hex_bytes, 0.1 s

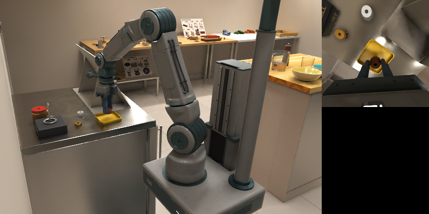R -226 495 1156, -1 100 0, 32 0 95, 33. Base. Camera 552, 1 38 92, 100 -3 0

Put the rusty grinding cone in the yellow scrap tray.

8027F985D800800800FF8800800800
